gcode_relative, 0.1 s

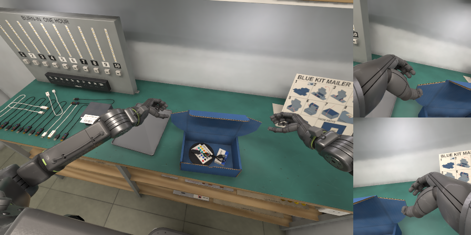R 541 -248 1027, 29 73 -61, 95 -29 10, 36, tips 12 16 104, 18 63 105, 4 64 105, -10 64 102, -23 65 92. L 522 142 1025, 33 -75 -57, -93 -37 -6, 35, tips 12 -16 104, 17 -63 105, 3 -64 105, -11 -64 102, -23 -65 92. Base. Head 12 50. Camera 128 15 1477, 63 13 -77, 21 -98 0

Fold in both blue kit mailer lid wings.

T1 G91 G1 X1.6 Y6.9 Z-5.2 A0.3 B-0.2 C-0.5 S31.2
T1 M100 (ring) 0.0 -1.9 0.0
T1 M100 (little) 0.0 -1.3 0.0
T2 G91 G1 X0.3 Y-5.8 Z-5.2 A0.0 B-0.3 C0.7 S31.8
T2 M100 (middle) -0.3 1.4 0.0
T2 M100 (ring) 0.0 1.3 0.0
